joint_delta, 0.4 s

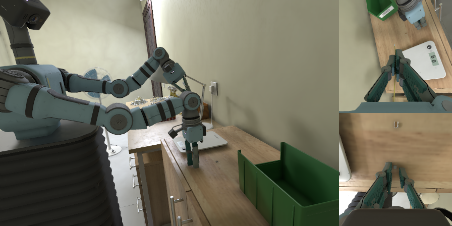R joints 59 -4 42 -2 -101 1, 545 -181 823, 0 0 -100, 2 -100 0, 16. L joints 70 -13 58 24 -98 87, 600 -14 1039, 35 -55 -76, -81 24 -54, 0. Torso joints 293. Camera 350 -806 1195, 19 95 -26, 97 -22 -11

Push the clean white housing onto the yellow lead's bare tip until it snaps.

R509500464501526501500 L501500496501502499499
